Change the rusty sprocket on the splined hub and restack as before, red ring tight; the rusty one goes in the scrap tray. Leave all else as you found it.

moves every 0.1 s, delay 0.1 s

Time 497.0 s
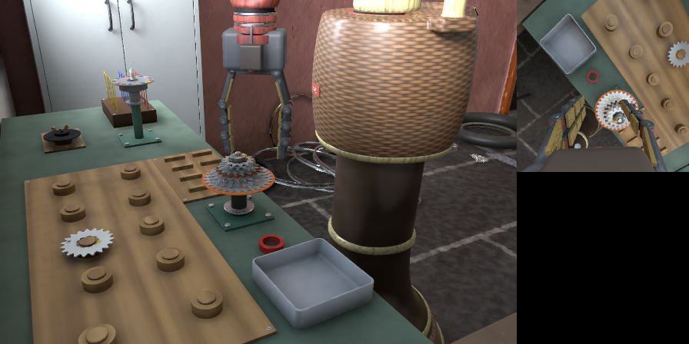C525 R497566423500600499403500525079e533412473

R485499535501546500500
R489501529501537500500
R494504517500522501500
R497507507500509501500
hold
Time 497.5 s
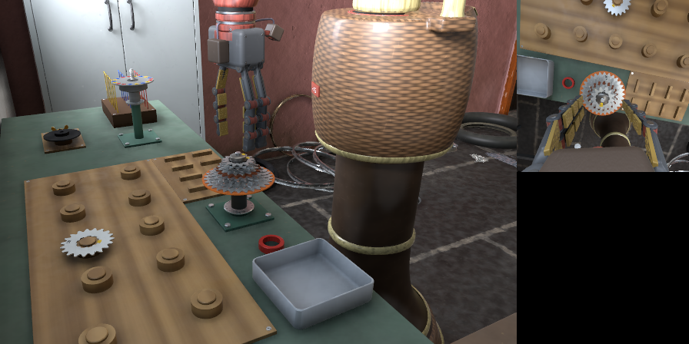C525 R490568437500600500437500578081e528411480

R501501501
hold
R501498502
hold
hold
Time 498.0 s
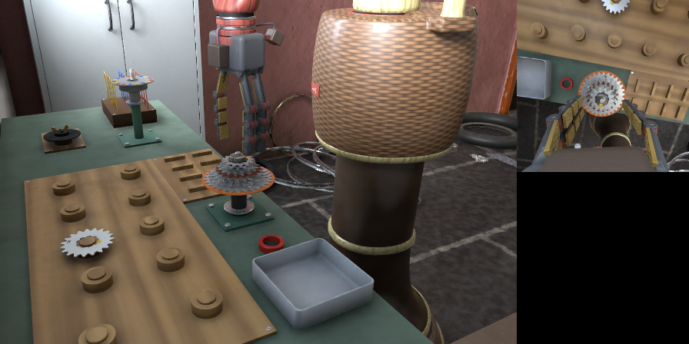C525 R490569437500600500437500578081e528411480

hold
R501504501
R501511501
R501518500500500499500
R501521499
R501518500
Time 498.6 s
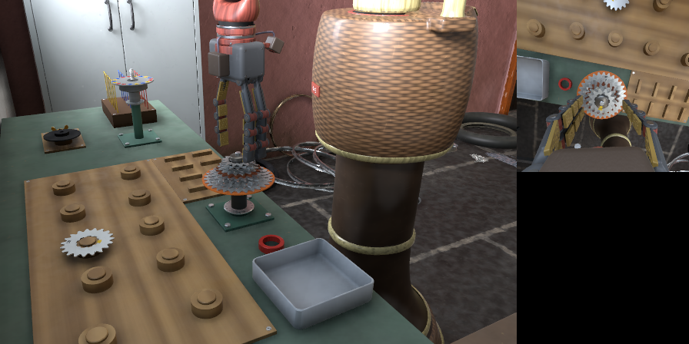C525 R490575437500600500437500578081e525416477

R501511502
R501503501
hold
hold
R500498501500500500479
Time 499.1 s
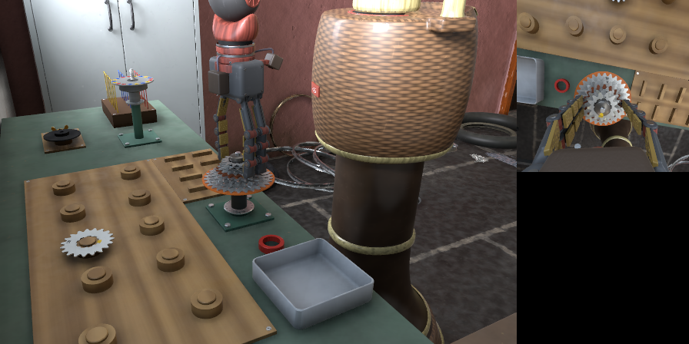C525 R490579437500600500437500578081e524419476

hold
hold
hold
hold
hold
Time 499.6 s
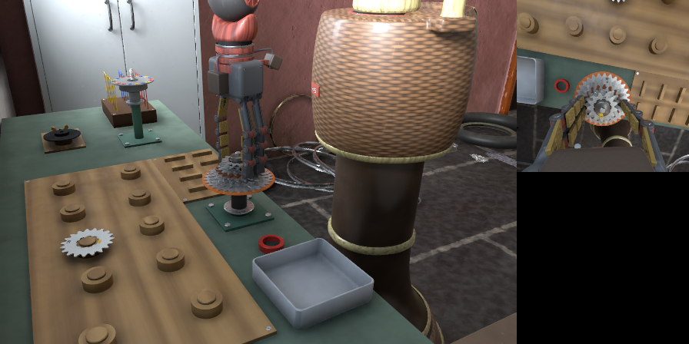C525 R490579436501600500437500578072e524419476

hold
hold
hold
hold
R501497501
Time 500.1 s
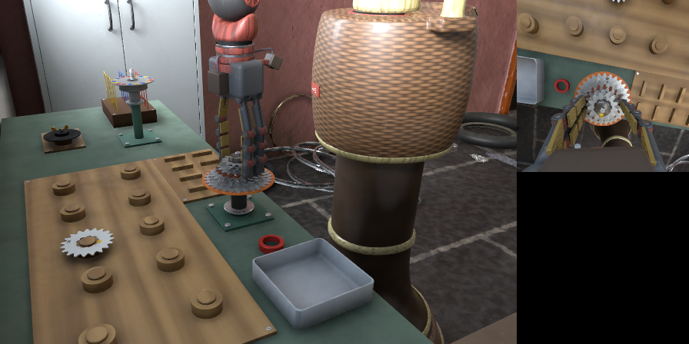C525 R490579436501600500437500578071e524419476

R501496501
R501493502
R500490502
R499490503
R499492504
R499493504
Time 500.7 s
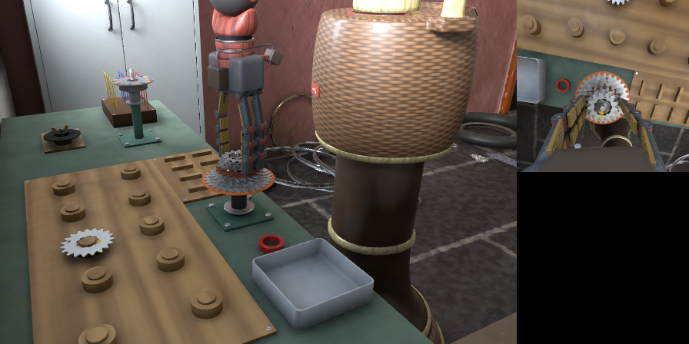C525 R490577436501600500437500578071e525417477

hold
R499494504
R499494503
R499494503
R499494503
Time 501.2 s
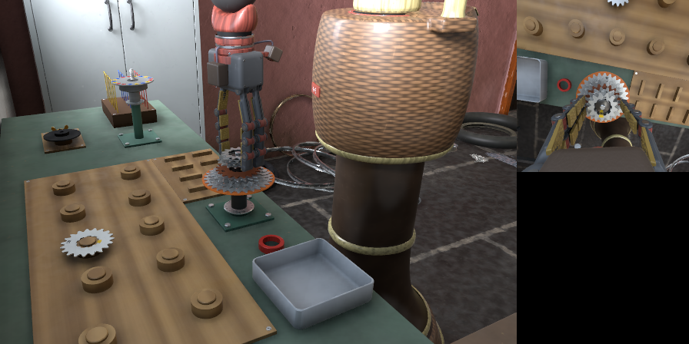C525 R490576436501600500437501578071e525416478

hold
R499495503
R501494502
R501492501
R502489501
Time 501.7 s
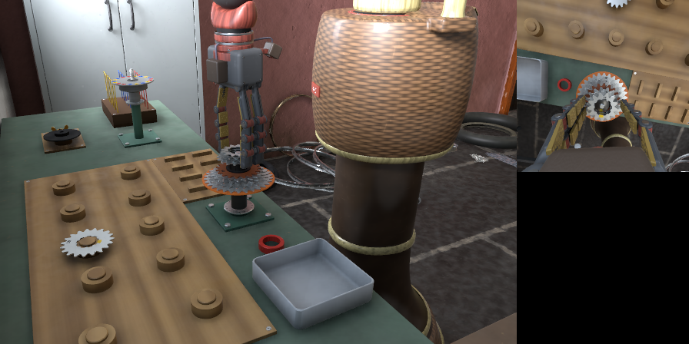C525 R490574437501600500437500578071e526415478

R502486501
R502485500
R501486500
R501491500
hold
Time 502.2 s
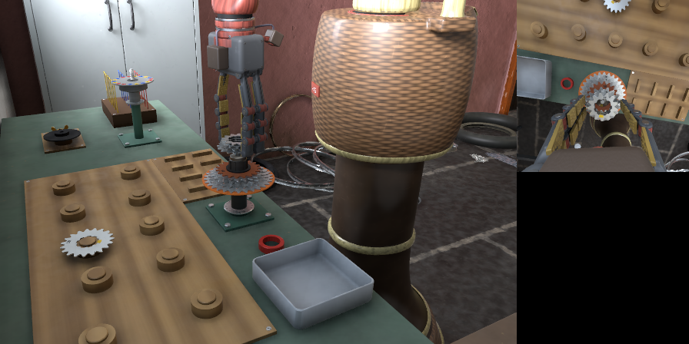C525 R490569437500600500437500578071e528411480

hold
hold
hold
hold
R498495500
R493493498
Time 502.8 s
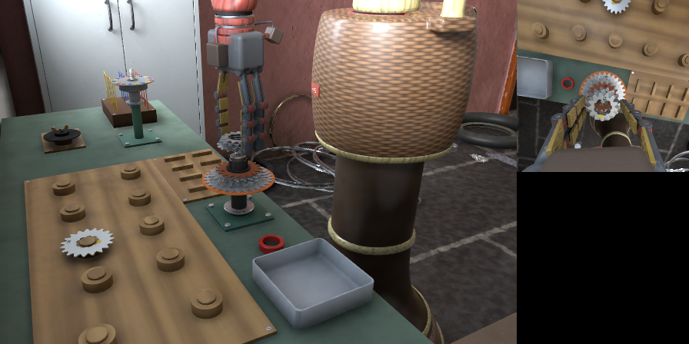C525 R490568436501600500437500578071e528411480

R480493493
R469496488500500501500
R460498485
R457499483
R456498482
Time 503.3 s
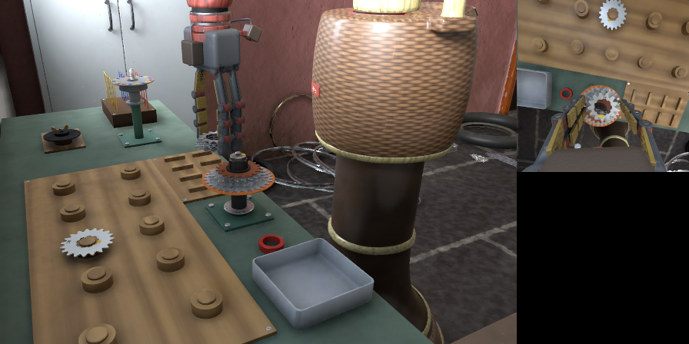C525 R476567430500600501437500578071e520417478

R457499483
R460506485
R464515487
R475526491
R485533494
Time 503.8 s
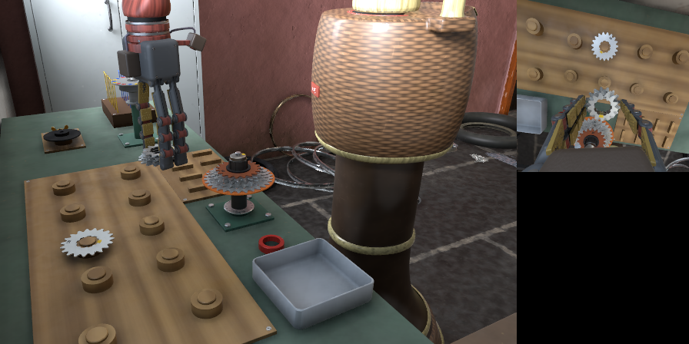C525 R455572422501600501437500578071e510431473

R495537498
R499537500
R502534502
R502530502
R501521501
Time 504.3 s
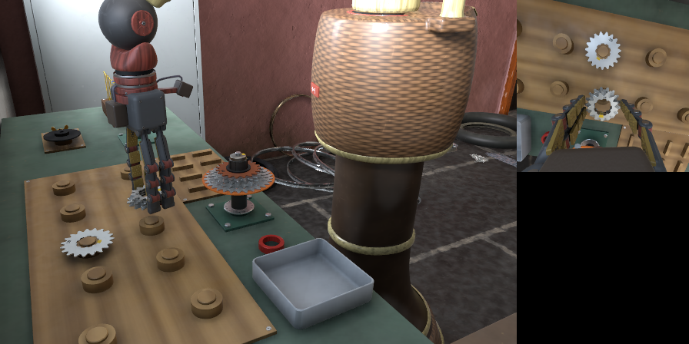C525 R452591420500600501437500578071e505446470

R501515502
R501509501
R501506501
R501502501
hold
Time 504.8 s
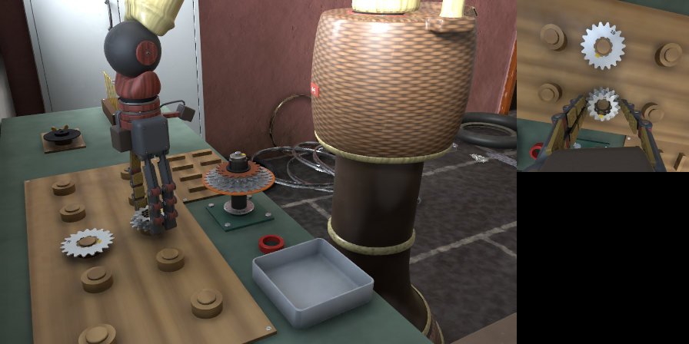C525 R452598420500600500437500578071e504450469

hold
R501498502500500500510
R501498502500500500509
hold
R501498501
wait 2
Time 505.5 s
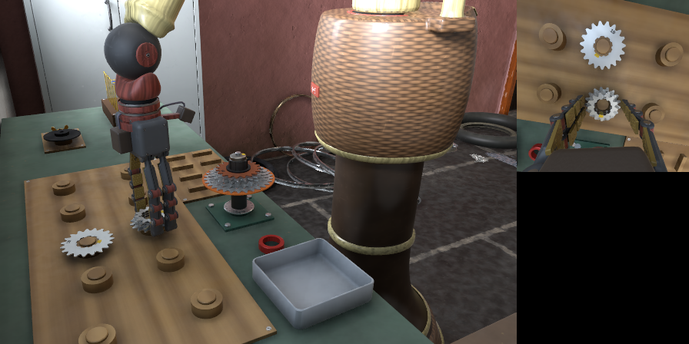C525 R452598421500600500437500578080e504451469

R501494501
R501488501
R501476501
R501463502
R502450502
